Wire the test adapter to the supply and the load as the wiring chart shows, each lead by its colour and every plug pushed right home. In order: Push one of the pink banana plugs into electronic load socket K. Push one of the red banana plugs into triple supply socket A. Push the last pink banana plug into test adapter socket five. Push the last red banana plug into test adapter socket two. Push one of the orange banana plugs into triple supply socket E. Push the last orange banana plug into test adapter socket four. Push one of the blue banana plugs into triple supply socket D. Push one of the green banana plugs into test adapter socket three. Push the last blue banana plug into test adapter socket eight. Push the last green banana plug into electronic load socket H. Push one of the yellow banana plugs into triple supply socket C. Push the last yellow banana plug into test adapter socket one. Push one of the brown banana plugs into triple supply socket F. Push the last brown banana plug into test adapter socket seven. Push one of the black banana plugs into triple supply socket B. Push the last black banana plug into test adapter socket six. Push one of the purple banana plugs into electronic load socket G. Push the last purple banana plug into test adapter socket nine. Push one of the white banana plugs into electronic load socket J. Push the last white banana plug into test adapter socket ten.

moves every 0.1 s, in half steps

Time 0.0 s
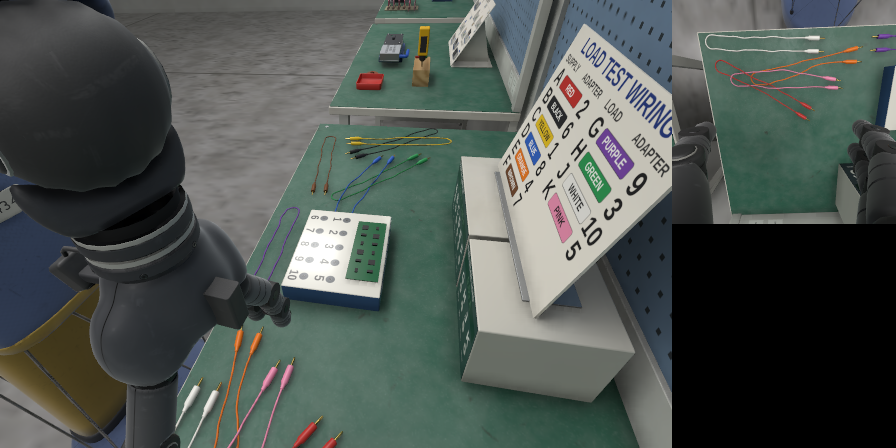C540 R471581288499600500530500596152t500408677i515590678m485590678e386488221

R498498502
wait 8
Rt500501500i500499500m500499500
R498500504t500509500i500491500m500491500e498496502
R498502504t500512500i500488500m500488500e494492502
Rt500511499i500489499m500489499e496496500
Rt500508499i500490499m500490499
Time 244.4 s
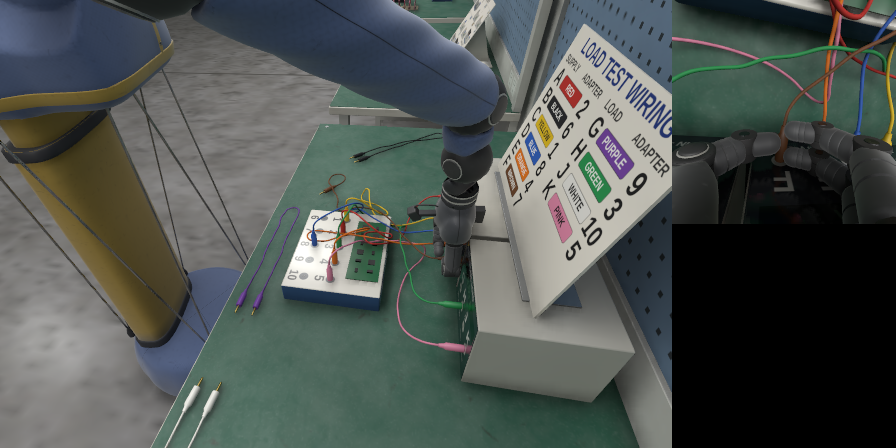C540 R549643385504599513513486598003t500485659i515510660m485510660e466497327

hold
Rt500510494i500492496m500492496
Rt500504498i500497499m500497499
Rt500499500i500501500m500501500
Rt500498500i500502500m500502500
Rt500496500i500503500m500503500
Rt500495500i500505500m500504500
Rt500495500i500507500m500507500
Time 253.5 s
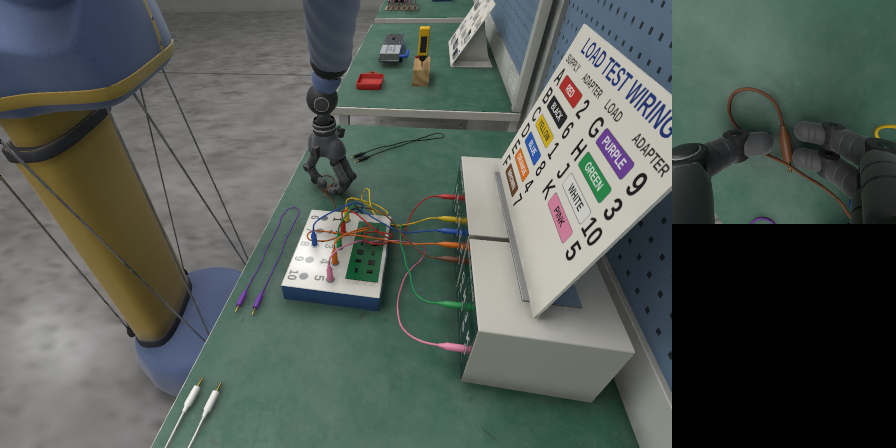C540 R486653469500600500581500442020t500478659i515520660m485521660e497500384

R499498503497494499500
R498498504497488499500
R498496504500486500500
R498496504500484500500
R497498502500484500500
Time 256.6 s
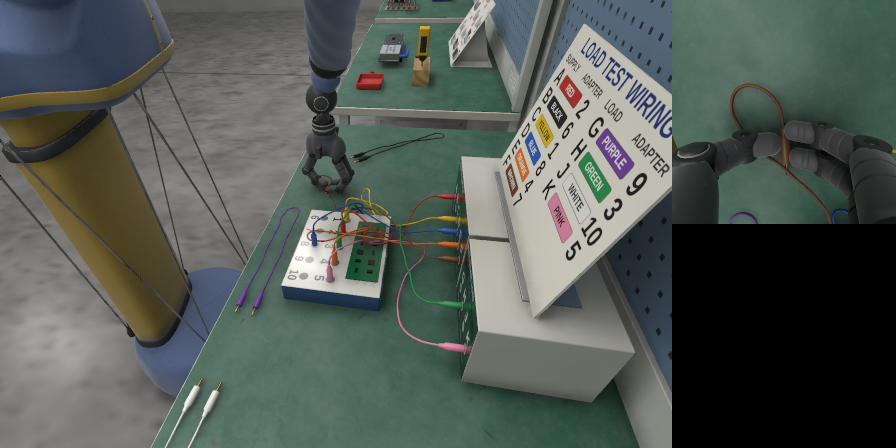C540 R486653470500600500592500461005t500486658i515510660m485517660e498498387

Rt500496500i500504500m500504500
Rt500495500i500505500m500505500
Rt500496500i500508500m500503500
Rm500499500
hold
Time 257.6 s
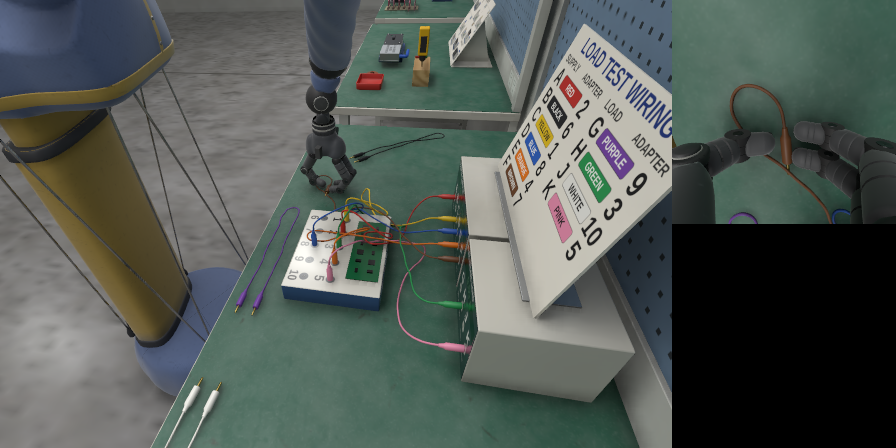C540 R486653470500600500592500461018t500479659i515519660m485520660e498498387

R500498500500492500500
R500498500500486500500
R500496500500484500500
R500496500500484500500
R502498499500484500500
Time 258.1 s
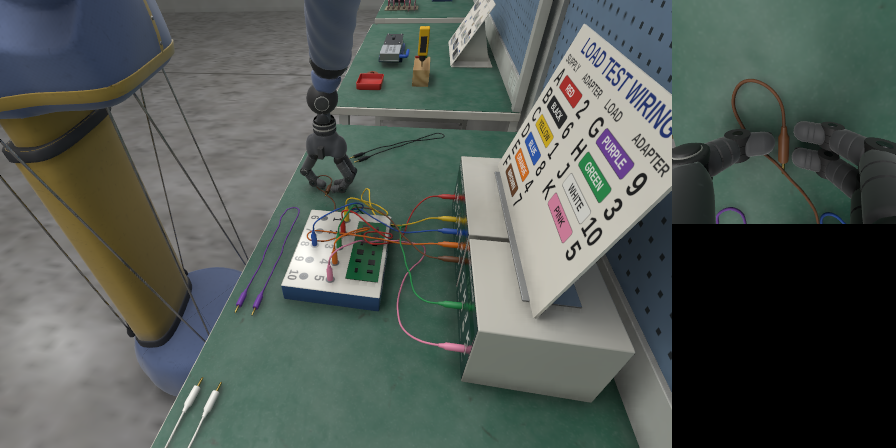C540 R486653469500600500596500473018t500479659i515519660m485520660e498496388

R499498498499484498500
hold
R498498501500498500500
hold
hold
hold
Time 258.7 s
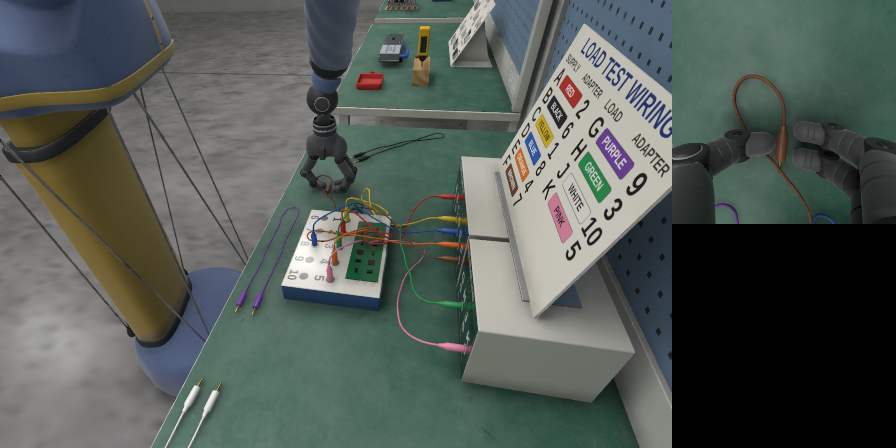C540 R486653469500600500598500478018t500479659i515519660m485520660e498496388

hold
Rt500506500i500495500m500496501
hold
Ri500495500m500495500
Rt500504500i500495500m500495500
Rt500498500i500495500m500495500
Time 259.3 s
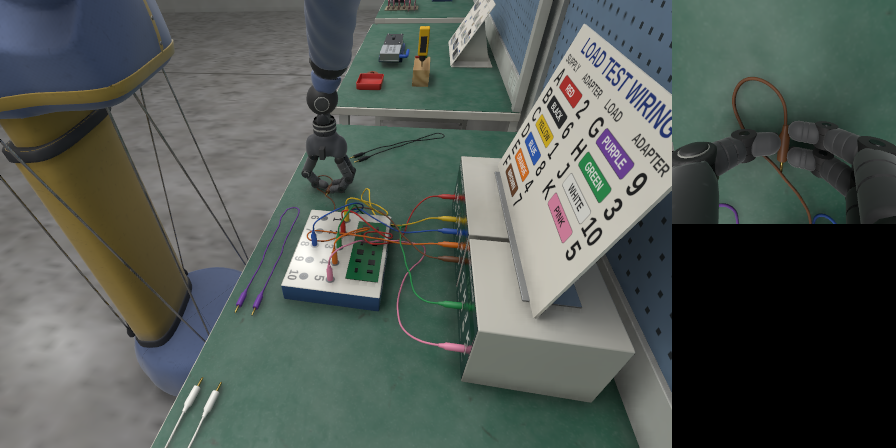C540 R486653469500600500598500478006t500485659i515513660m485514660e498496388

Ri500495500m500495500
Ri500495500m500500499
Rt500504498i500498499m500498499
Rm500499499
Rt500505498m500497499
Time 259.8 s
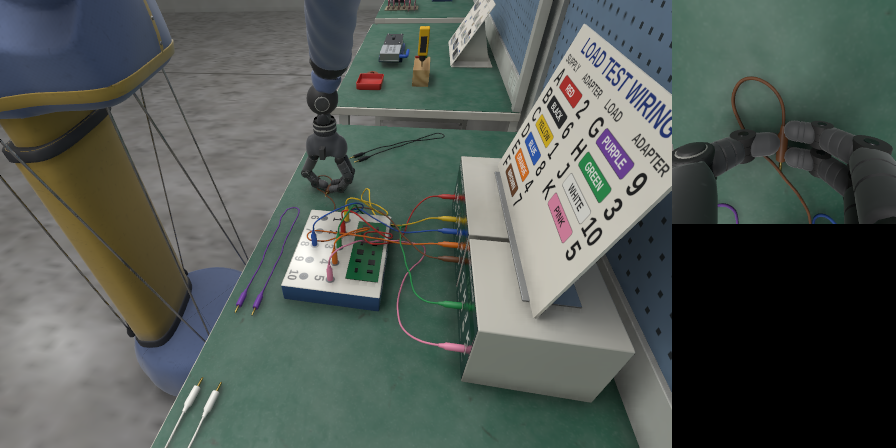C540 R486653469500600500598500478004t500484658i515510660m485512660e498496388

Ri500498499
Rt500503499
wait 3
R498500501
hold
hold
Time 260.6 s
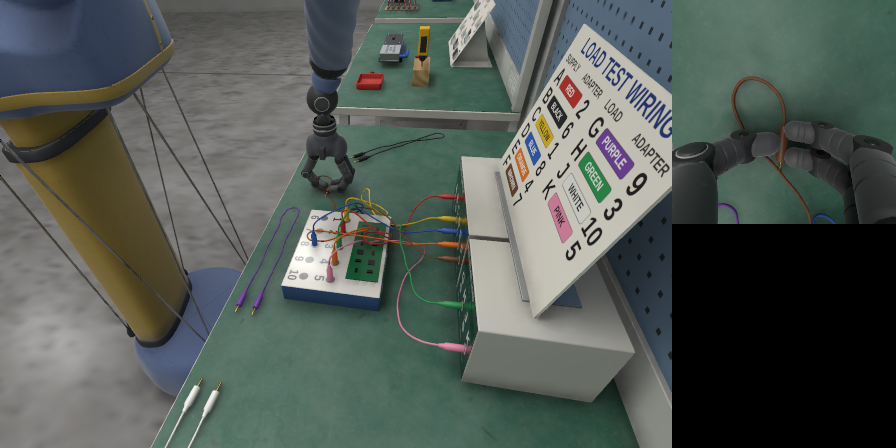C540 R486653469500600500598500478004t500485659i515510660m485512660e498496388

R501494518
R506482534
R507456531498502501500
R506436518500508500500t500504498i500497498m500496498
R510440501502530499500
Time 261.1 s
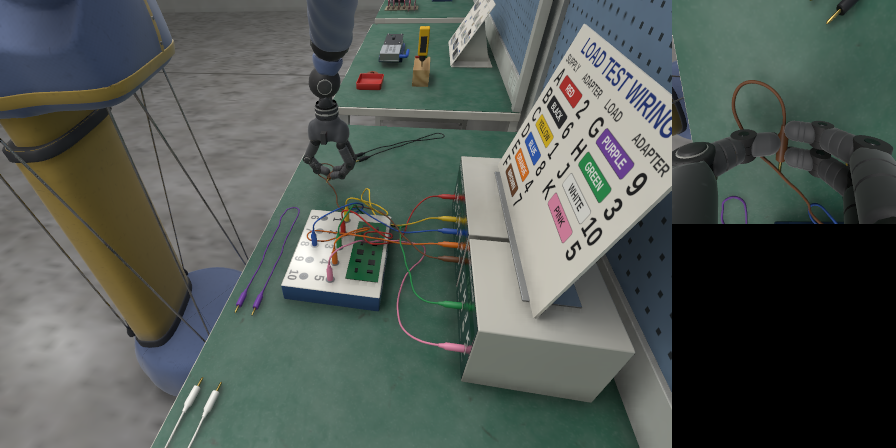C540 R488643474500600500596500473004t500485659i515510660m485512660e499490390

R515458489503554498500t500505498i500496498m500495498
R521470481505576497500t500506497
R526472478505588497500
R528472477504594495500t500507496i500495497e486506448
R526472478503596494500
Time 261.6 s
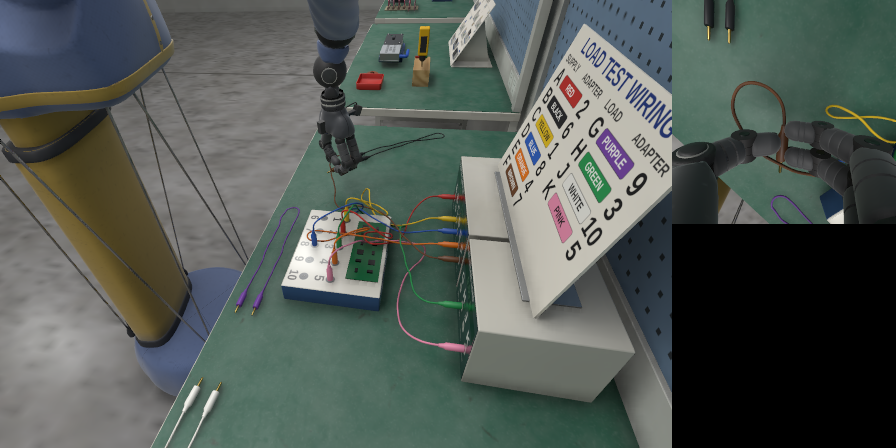C540 R495635468505600503550500413003t500485659i515510660m485512660e495490377

R525472479503596494500t500508496i500494497m500493497e489502465
R525472479502594492500e492502475
R527470479499594491500t500509495i500493496e496502489
R526472478499592494500t500510495m500492496e500498496
R526474480497592495500
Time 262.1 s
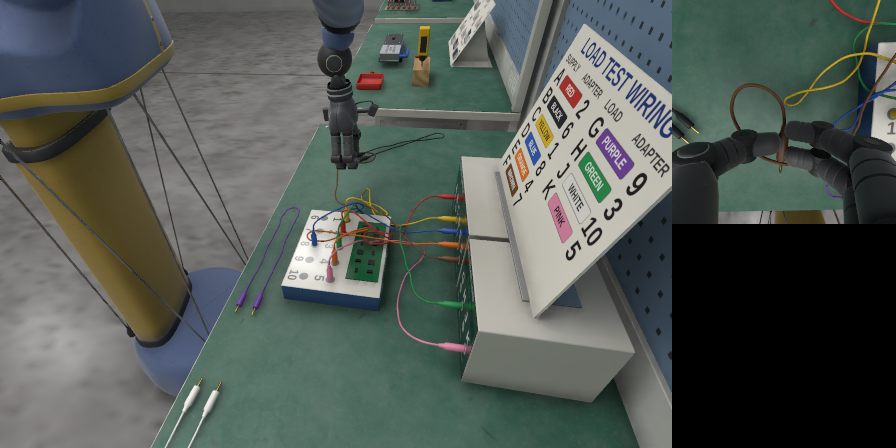C540 R503628461511599496464500407003t500485659i515510661m485512661e493490371

R527472479496592493500
R527472479494592494500t500511493i500491495m500490495
R527472479493594495500
R528472481491596496500
R530472480492596498500t500512492i500490494m500489494
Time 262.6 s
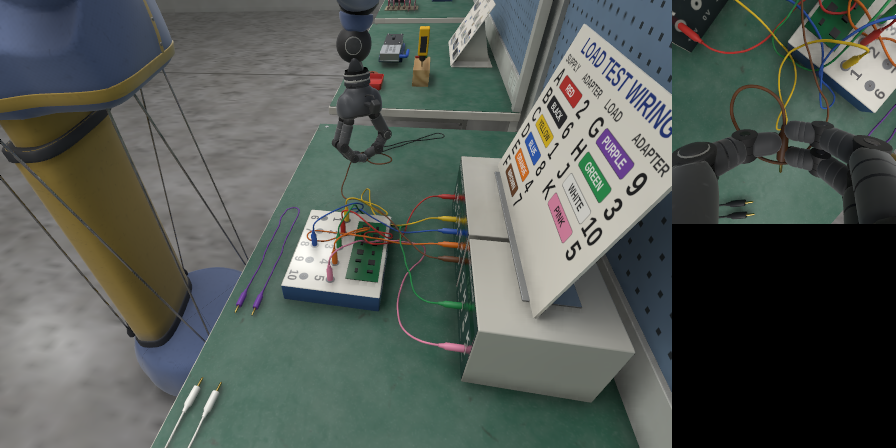C540 R511621455505598482405500469003t500486659i515510661m485512661e494490374

R530472480492596498500
R531472477491596501500
R531470477492596502500
R530470476492596502500
R530470476493596504500
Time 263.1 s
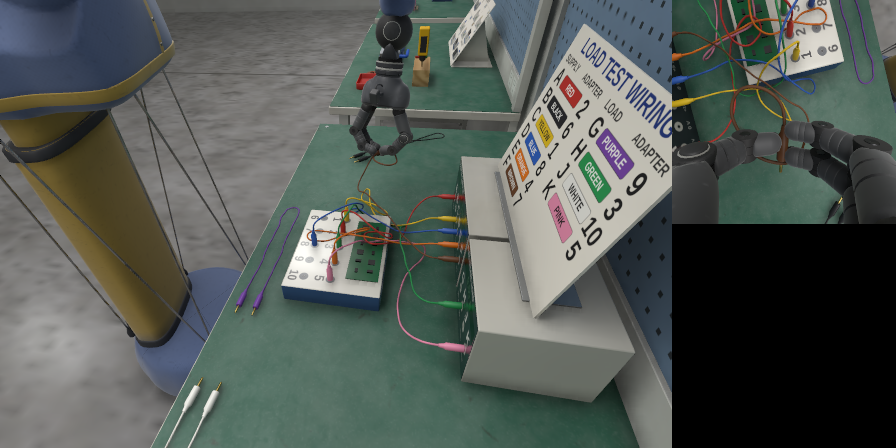C540 R519614448485597480417499556003t500486659i515510661m485512661e494491374

R531472477493596504500
R533470476494596506500
R531470475497596506500
R528472472498592508500
R522474471499592510500e486414476
